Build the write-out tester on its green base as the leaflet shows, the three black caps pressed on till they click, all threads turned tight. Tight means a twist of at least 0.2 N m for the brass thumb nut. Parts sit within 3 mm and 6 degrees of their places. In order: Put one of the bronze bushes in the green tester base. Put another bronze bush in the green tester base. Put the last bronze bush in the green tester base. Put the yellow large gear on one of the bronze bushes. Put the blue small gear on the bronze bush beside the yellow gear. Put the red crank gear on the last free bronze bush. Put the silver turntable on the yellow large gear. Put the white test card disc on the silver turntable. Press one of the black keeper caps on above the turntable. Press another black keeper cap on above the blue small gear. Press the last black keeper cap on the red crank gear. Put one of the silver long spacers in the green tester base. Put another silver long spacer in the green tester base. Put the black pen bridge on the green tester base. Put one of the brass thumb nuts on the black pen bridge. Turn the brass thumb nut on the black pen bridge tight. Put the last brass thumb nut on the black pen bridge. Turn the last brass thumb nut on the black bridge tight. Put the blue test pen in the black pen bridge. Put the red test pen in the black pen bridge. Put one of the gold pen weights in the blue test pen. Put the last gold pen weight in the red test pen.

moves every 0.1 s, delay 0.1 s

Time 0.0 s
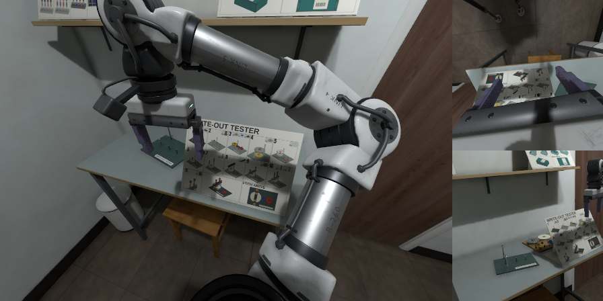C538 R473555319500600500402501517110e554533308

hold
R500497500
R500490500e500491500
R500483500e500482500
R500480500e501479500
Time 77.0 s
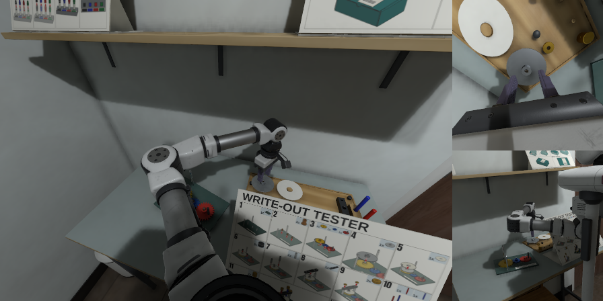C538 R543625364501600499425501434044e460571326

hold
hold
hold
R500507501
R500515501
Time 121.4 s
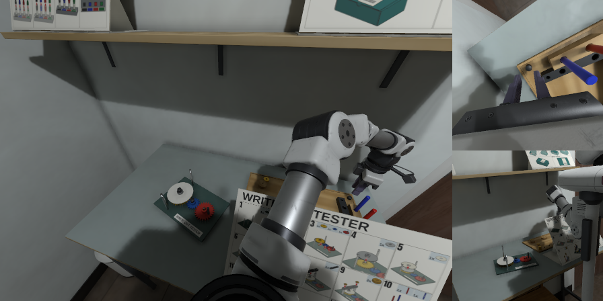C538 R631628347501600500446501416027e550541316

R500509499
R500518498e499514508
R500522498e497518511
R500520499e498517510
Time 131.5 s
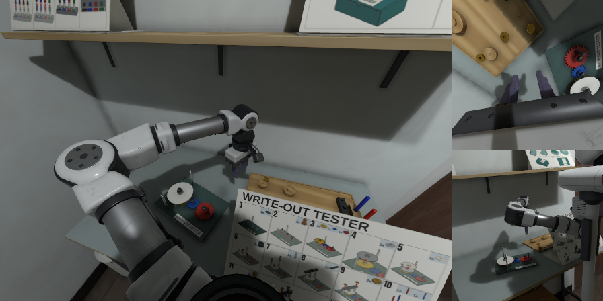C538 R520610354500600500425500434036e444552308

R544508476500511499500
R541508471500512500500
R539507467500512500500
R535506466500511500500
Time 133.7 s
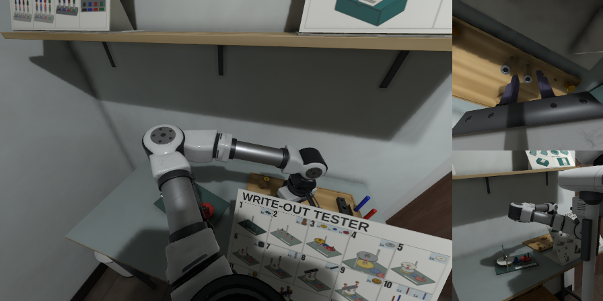C538 R556627324501600500407501463036e465556326

hold
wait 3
R500500500500500500464
hold
hold
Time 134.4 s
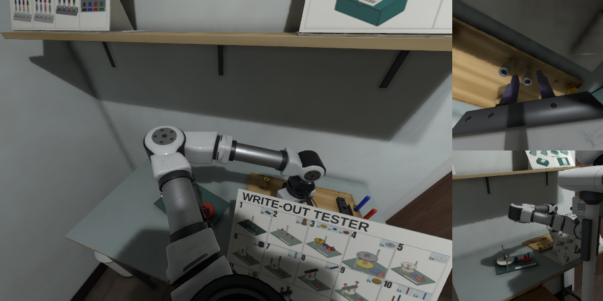C538 R556628324501600500407501463036e465556326

hold
hold
hold
R499494500
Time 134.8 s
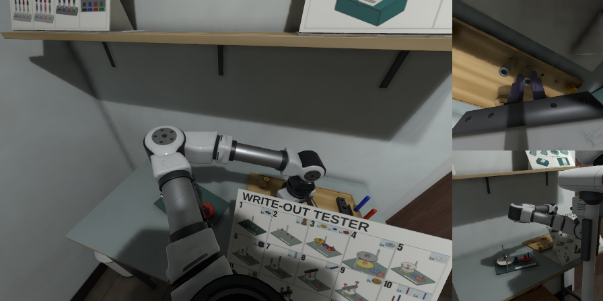C538 R556628324501600500407501463017e465556326

R498484501
R488477505500501500500
R471476513500502500500
R458478518500503500500
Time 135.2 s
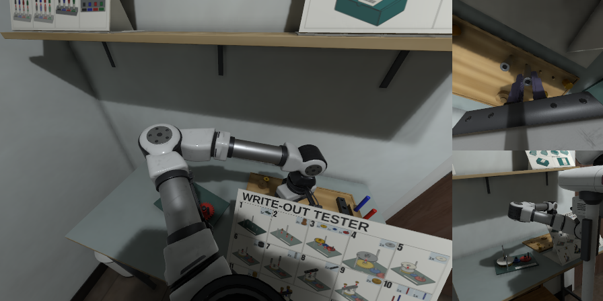C538 R552621326501600500407501464017e459553321

R453481520500504500500
R452484521500504501500
R452486521500504501500
R452487521500504501500
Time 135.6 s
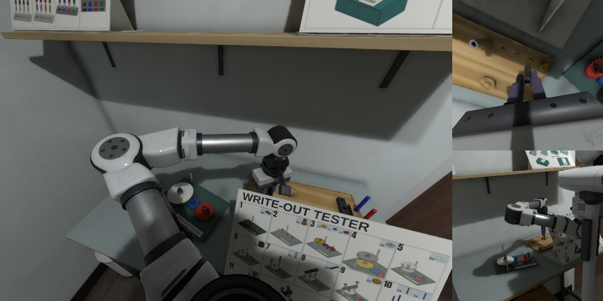C538 R532613335501600500405501469017e442554308

R452487521500504501500
R452486522500504500500
R452486522500504500500
R451487521500504501500
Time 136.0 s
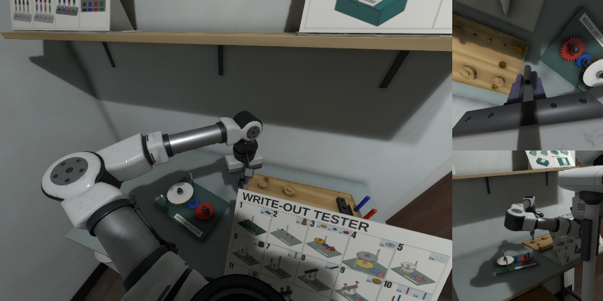C538 R510607344502600500403502475017e431557296

R451487521500504501500
R452487521501504501500
R452486521501503501500
R453486521500503500500
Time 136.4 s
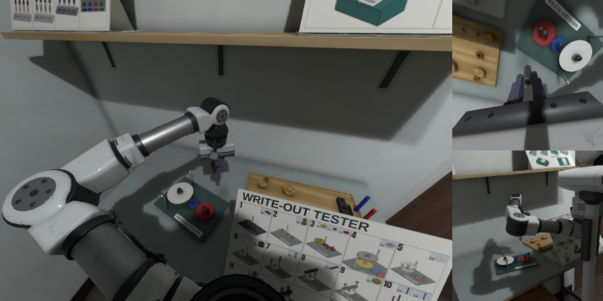C538 R489601353501600500402501481017e426558288

R455487520500504500500
R461490518500504501500e499489492
R467491514e502480492
R476492511501502501500e502485494
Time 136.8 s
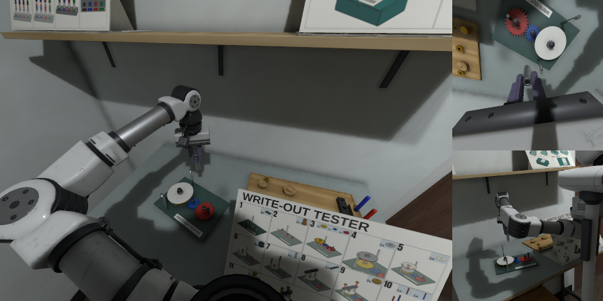C538 R471596362501600500401501486017e426555285

R483495508
R490498505
R496499501
hold
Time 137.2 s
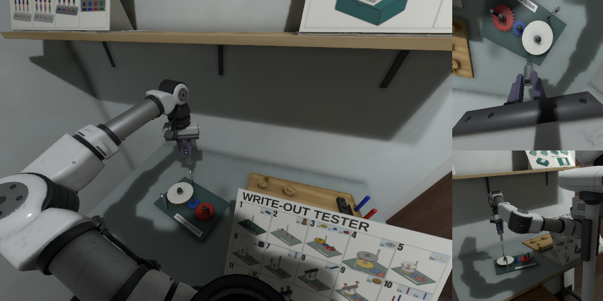C538 R464594365501600501401501488017e426553284

hold
hold
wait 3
R501509501500500500505
R501517501
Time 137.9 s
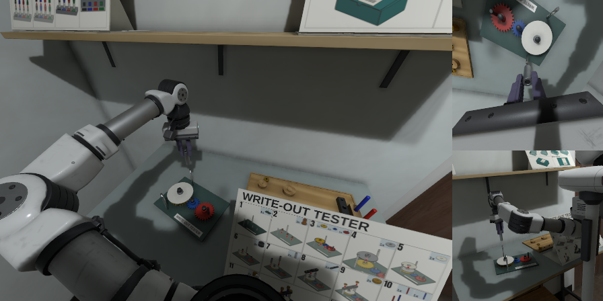C538 R464594365500600501401501488017e426554284

R501518501
R501515500500501499500
R501513500
R500513500500500500500
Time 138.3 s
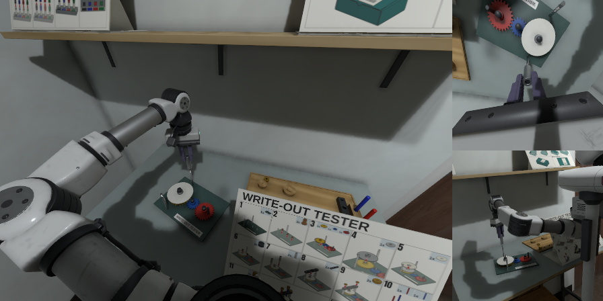C538 R465601365501600501401501488017e425558284

R500518500
R500524500
R500527500
R500527500
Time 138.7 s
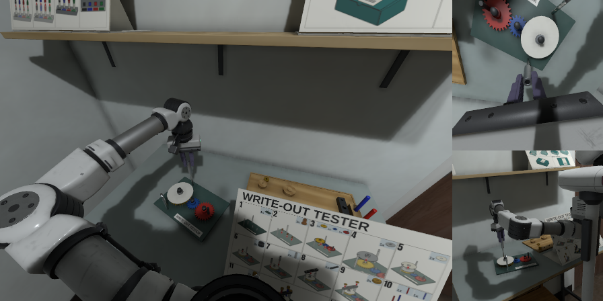C538 R465610365501600501401501488017e424562284

R501527500
R501526500
R501524500
R501520500
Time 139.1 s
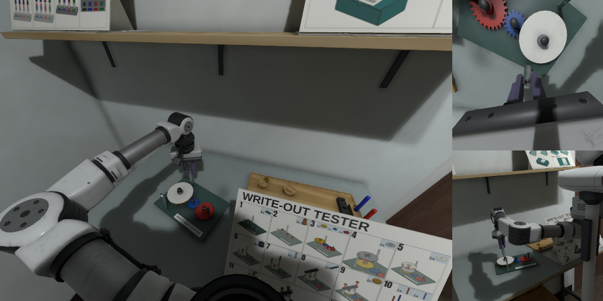C538 R465622365501600501401501488017e423568284

R501515500
R501509500
R501504500
hold
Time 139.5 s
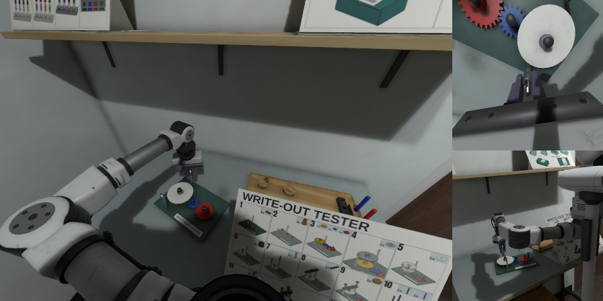C538 R465627365501600501401501488017e422570284

hold
hold
hold
R501501500499500500511
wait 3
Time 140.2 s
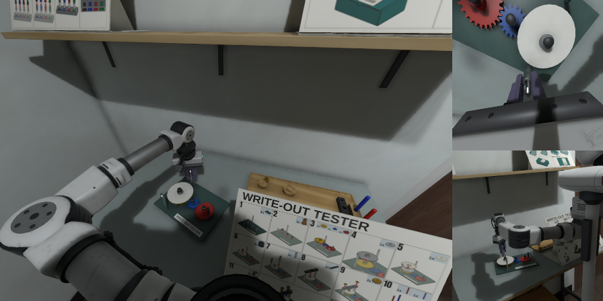C538 R465628365501600500401501488028e423570285

hold
hold
R500494500
R500483500
R501469500
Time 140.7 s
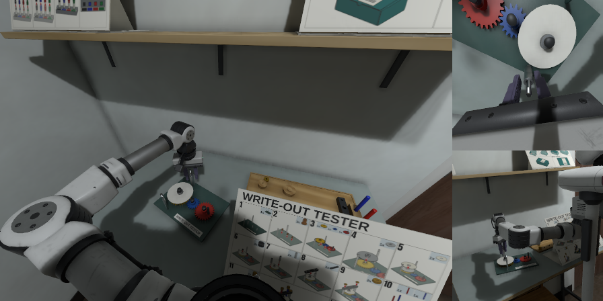C538 R465626365501600500401501488028e423568284

R503456499
R511451496500500500508
R520453491
R531463487
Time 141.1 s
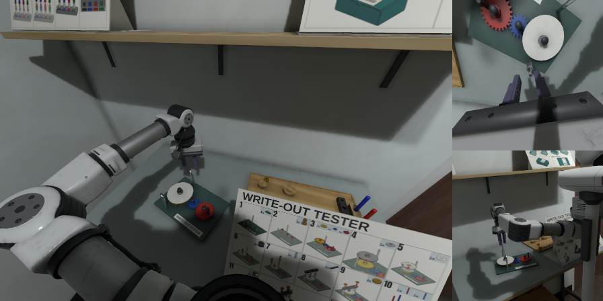C538 R468607364501600500401501488028e425558285

R541477483
R547490480
R549500479
R550506478
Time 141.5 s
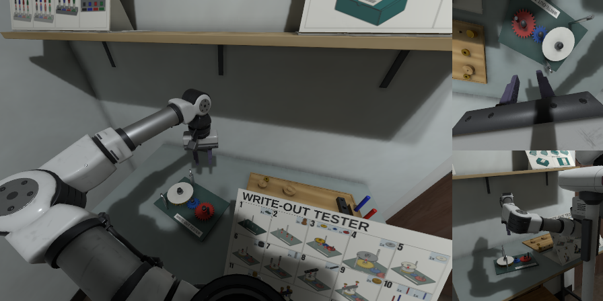C538 R486598356500600500401500488036e428553288

R550508478e511492515
R550508479
R550507479500500499500
R549507479
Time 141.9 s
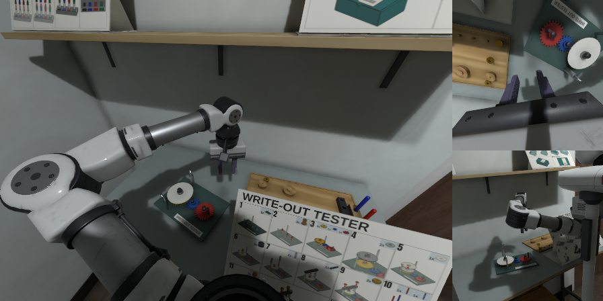C538 R508602346500600500401500488036e434550296

R549507479
R550507478e525501530
R550507478e528507533
R550508479e533504532
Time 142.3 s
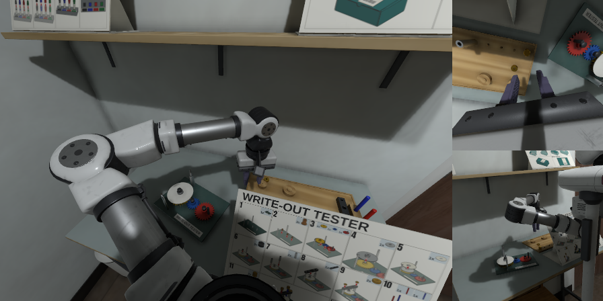C538 R530605337501600500401501488036e445549309

R549508479
R548507479
R546506480e540505528
R541506482e539514527
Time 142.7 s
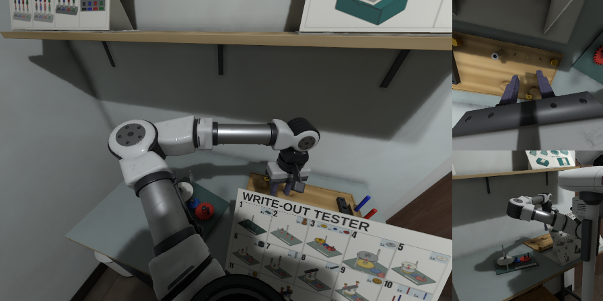C538 R551608327500600500401500488036e463549322

R534505486
R525504489
R517502492
R509501496
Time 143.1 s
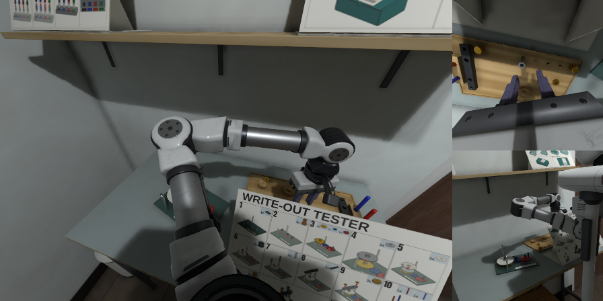C538 R564610321501600500401501488036e474551328

R504500499
hold
hold
hold
hold
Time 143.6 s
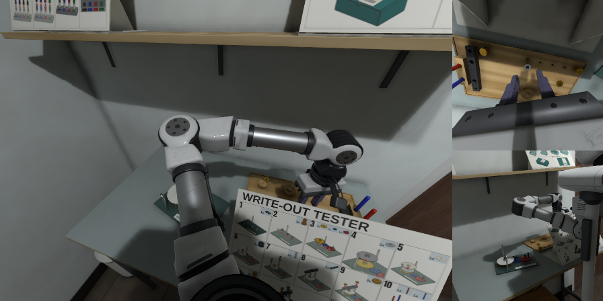C538 R566610321501600500401501488036e475551328

R500510500
R500520500
R500525500
R500526500
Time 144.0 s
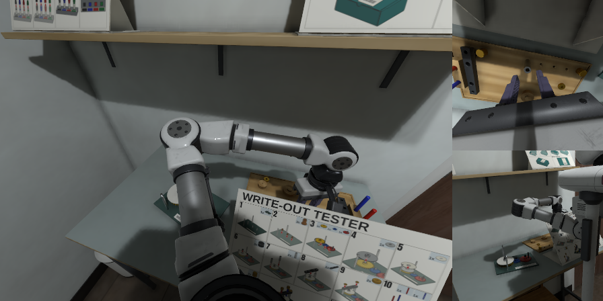C538 R566617321501600500401501488036e475554329

R500525500
R500521500
R500516499
R500511500
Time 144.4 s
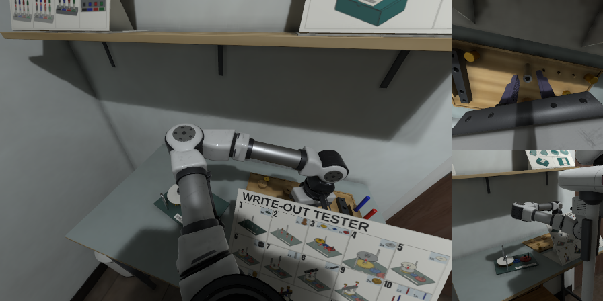C538 R566627321501600500401501488036e476558331

R500505500
hold
R500500500
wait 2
R500500500500500500464
hold
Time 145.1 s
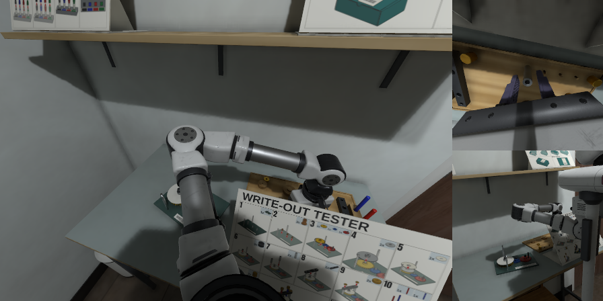C538 R566628321501600500401501488036e476559331

hold
hold
hold
hold
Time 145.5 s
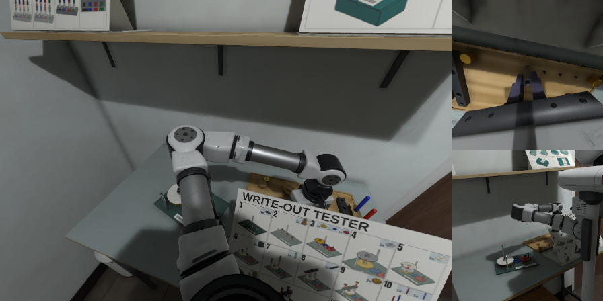C538 R566628321501600500401501488016e476559331

R500494500
R500485500
R499471501
R497458501
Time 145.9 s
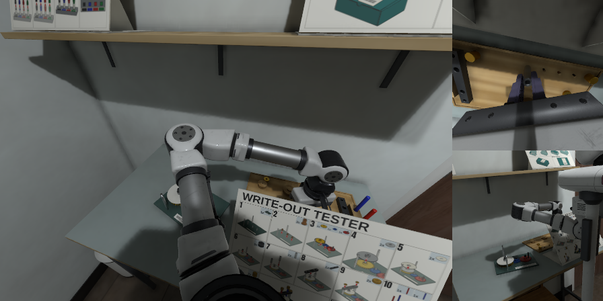C538 R566621321501600500401501488016e475556330

R494451500
R489449501
R481452502
R472457503
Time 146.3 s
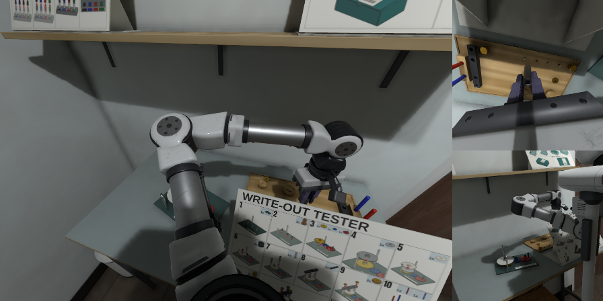C538 R561600321501600500401501488016e470547325

R462467504500499500500
R454479505500498501500
R449490506
R447497507499499500500
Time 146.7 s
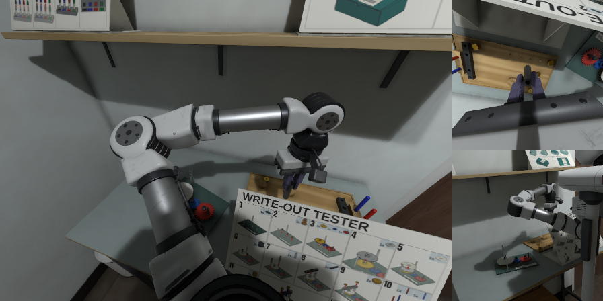C538 R542589323501600501401501486016e453547315

R446500506499499500500
R446501506500499501500e459507461
R446501506500499501500e462499454
R446500506500498501500e466497451
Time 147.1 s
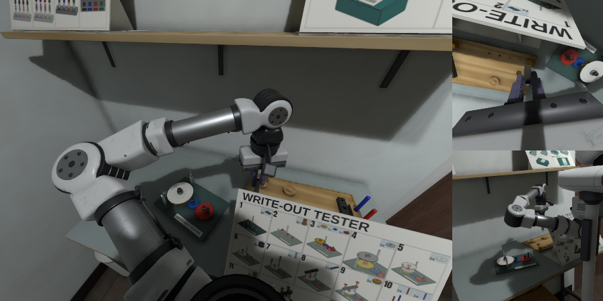C538 R519589326501600500401501485016e435552298

R447500506e471499452
R447500506e476497451
R447500506500499500500e480497452
R447500506e484502458
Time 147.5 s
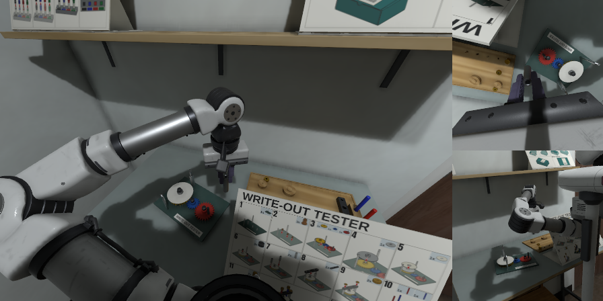C538 R496589329501600500401502483016e424551277

R447501506500499501500e489497459
R446501506500498501500e491499462
R447499506e493503469
R447500506e496497469
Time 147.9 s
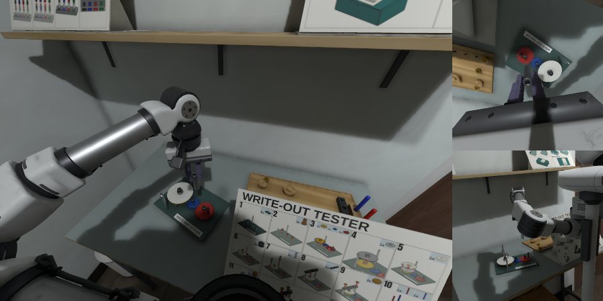C538 R472589332501600501402501481016e419552261

R448501506500499501500e498496474
R451502505500498501500e497503482
R458505505e497507488
R466508504
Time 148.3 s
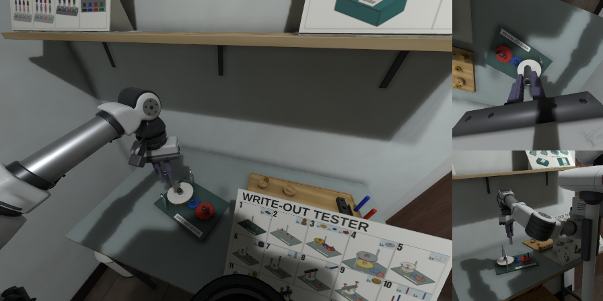C538 R451590334501600500402501480016e418553252

R477509503
R487509502
R494507501
hold
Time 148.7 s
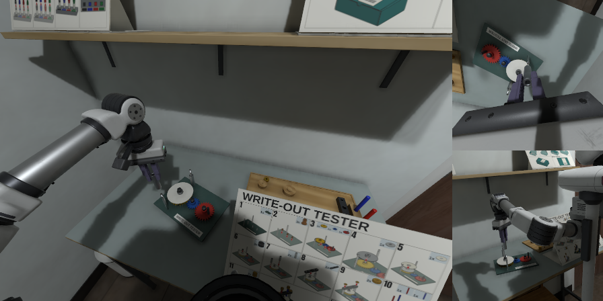C538 R444594335501600501402501480016e417556250

R500501500
hold
hold
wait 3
R501508500500500500505
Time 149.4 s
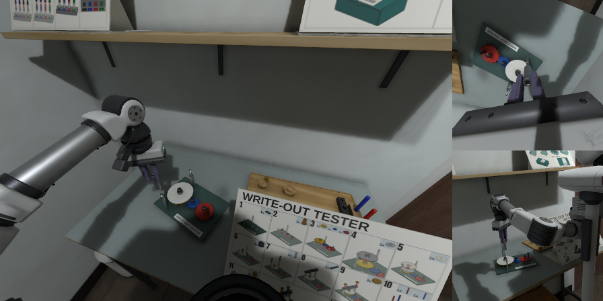C538 R444594335501600501402501480016e417556250

R501516500
R500517500
R500514500
R501513500
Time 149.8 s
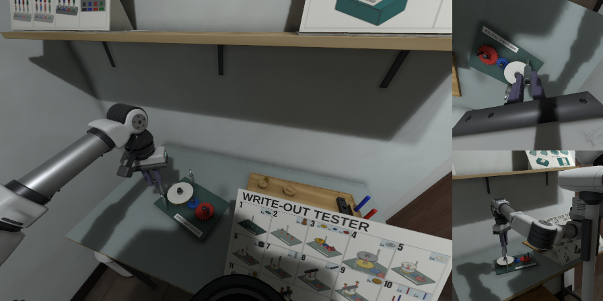C538 R444601335501600501402501480016e416559250

R500514500
R500518500
R500523500
R500526500
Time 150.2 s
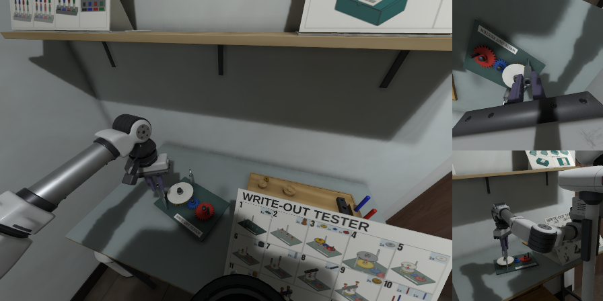C538 R445609335500600501402501480016e416563250

R500527500
R500526500
R500526500
R501523500
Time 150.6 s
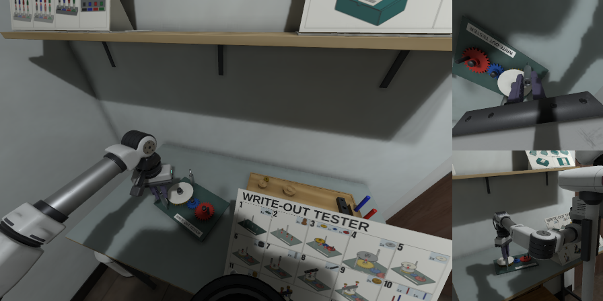C538 R444621335501600500402501480016e415569249

R501519500
R500514500
R500510500
hold
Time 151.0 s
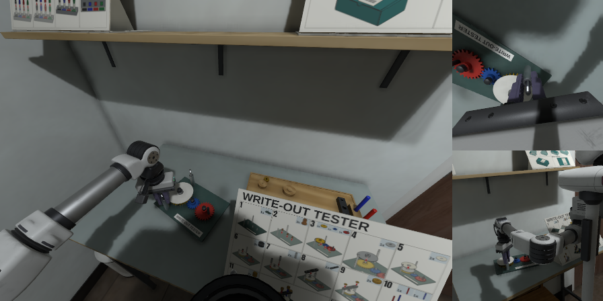C538 R444627335501600501402501479016e414572249

hold
R501501500
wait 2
R500501500500500499512
hold
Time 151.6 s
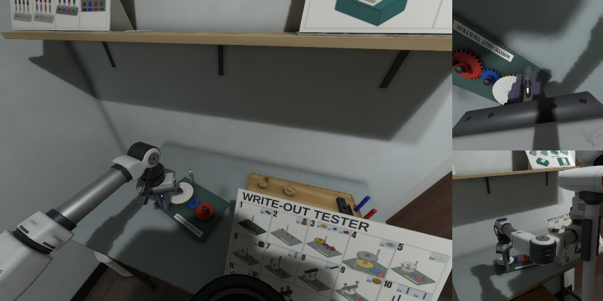C538 R444627335501600501402501479016e414573249

hold
hold
hold
hold
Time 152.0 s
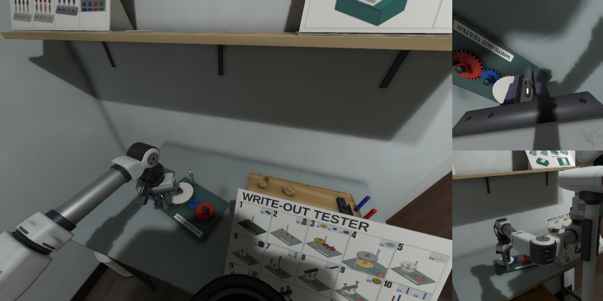C538 R445628335501600501402501479028e414573249

R500494500500500500472
R500483500
R500469500
R500456501
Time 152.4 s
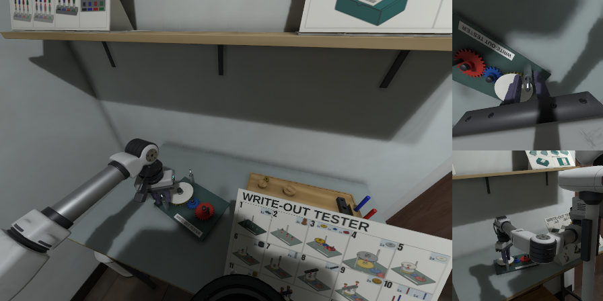C538 R444620335501600501402501479011e415569249

R508452502500500500529
R519451503501501501500
R533463504501503500500
R548484507500505500500
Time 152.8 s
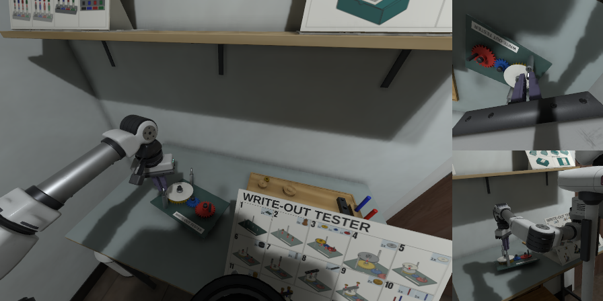C538 R453603336501600501402501482020e417560254

R553504509500506500500
R553511510500506499500
R552510508500506499500e509495536
R553509508500505500500
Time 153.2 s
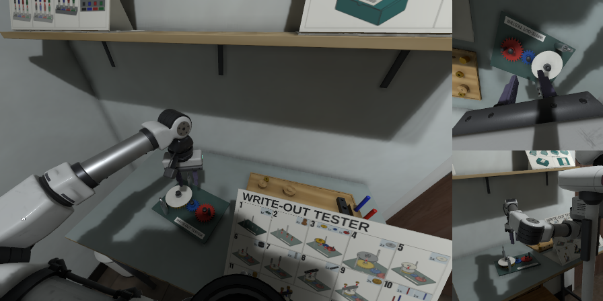C538 R476606340501600501400501490040e419558269

R553510509500505500500
R553510509500506500500
R553509508500506500500
R553509508500505499500
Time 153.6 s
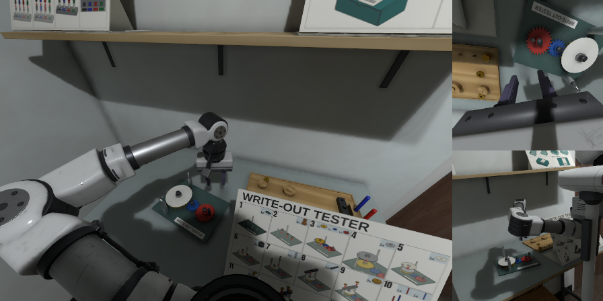C538 R499610344500600500400500499040e427556288

R553510509500505499500
R552510509500506499500
R552509508501506500500
R553509508501505500500
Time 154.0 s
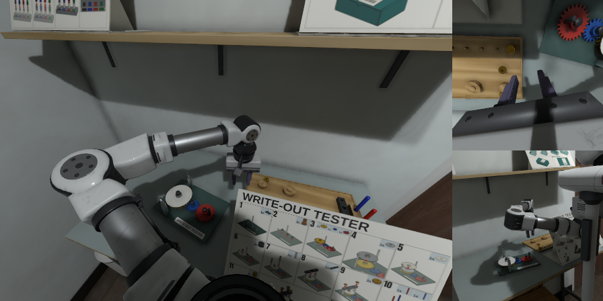C538 R522615347501600500400501507040e440556307

R553509509500505500500
R553509509500506499500
R553510509501506499500
R553509509501506500500
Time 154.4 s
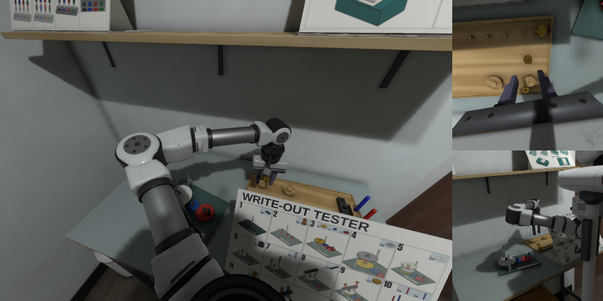C538 R545619351501600500401501515040e459558322

R553509508500505500500
R553509508500505499500
R551509508501505499500
R548509508501505500500
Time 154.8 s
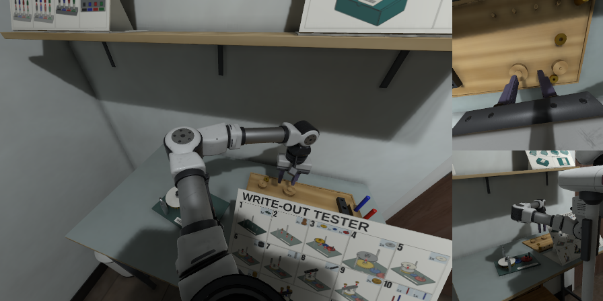C538 R568623354501600500403501523040e480560333

R543508507500505500500
R535506506500504499500
R526504505501503499500
R518503503
